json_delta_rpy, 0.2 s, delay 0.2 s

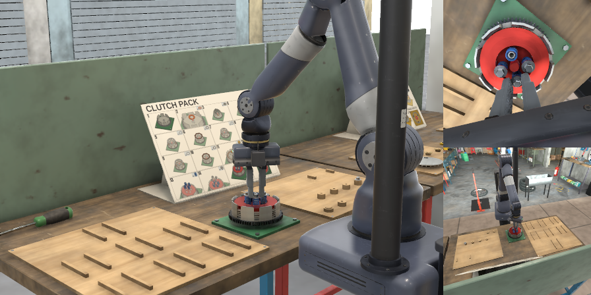R 393 85 950, 0 0 -100, -52 -85 0, 16. Base. Camera -756 1048 1422, 78 -58 -23, -60 -80 -2

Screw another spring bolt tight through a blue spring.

{"arm": {"grip": 0.00}}
